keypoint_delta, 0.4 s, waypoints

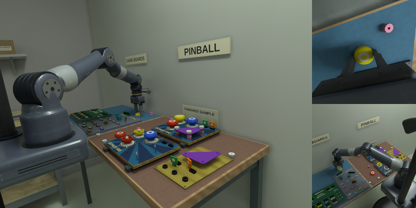R -142 311 1224, 0 100 0, 58 0 -81, 53. Base. Camera 312, -2 21 98, 100 9 0

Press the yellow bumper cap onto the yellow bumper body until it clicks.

R500490498506500493494501507 B500501500
